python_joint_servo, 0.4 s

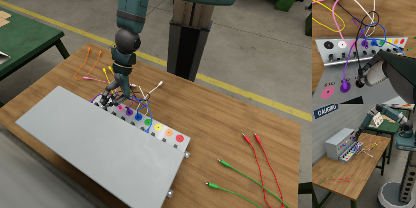R joints 10 58 92 -4 -132, 704 -152 986, 69 -58 -43, 1 60 -80, 2, tips 15 35 124, 16 57 125, 7 45 63. Torso joints 829. Camera 929 135 1447, -51 -20 -83, -35 94 -1
arm.servo_j([0.179, 1.011, 1.598, -0.069, -2.298])
arm.gripper.move(0.002)
arm.move_thumb(0.015, 0.035, 0.124)
arm.move_index(0.016, 0.057, 0.125)
arm.move_middle(0.007, 0.045, 0.063)
torso.move(0.829)

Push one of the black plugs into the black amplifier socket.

arm.servo_j([0.178, 1.038, 1.500, 0.062, -2.255])
arm.gripper.move(0.000)
arm.move_thumb(0.017, 0.048, 0.119)
arm.move_index(0.018, 0.045, 0.121)
